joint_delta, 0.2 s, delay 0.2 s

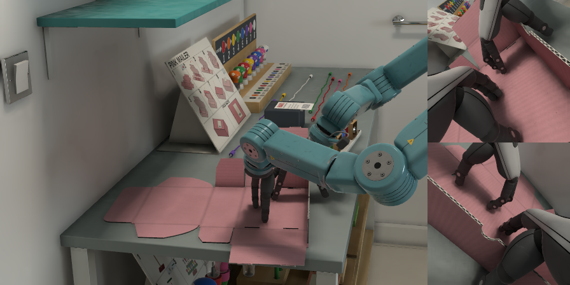R joints 54 21 -76 104 20 -86 73, 459 -37 20, -6 -1 -100, 100 6 -6, 96, tips 15 -12 123, 21 106 124, 3 110 124. L joints 50 17 -44 72 64 -69 -44, 533 62 19, 0 0 -100, -26 97 0, 65, tips 14 -6 125, 21 -84 125, 4 -88 127. Torso joints 322. Base. Camera 331 1531 653, 20 -93 -30, -98 -20 -3

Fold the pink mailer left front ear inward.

R498496500481521506490494t500501501i500500500m502488503 L505566539673502431635496t501497499i500500500m500503498 B500500500
